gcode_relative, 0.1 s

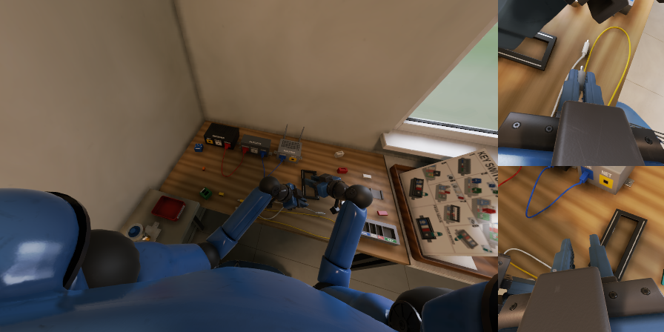R 520 -200 157, 61 43 -67, 57 -82 0, 25. L 430 -177 108, 12 -72 -69, -99 -16 0, 11. Base. Camera 103 11 789, 58 9 -81, 15 -99 0

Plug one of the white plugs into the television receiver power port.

T2 G91 G1 X8.3 Y24.1 Z11.5 A0.0 B0.0 C2.4 S0.0
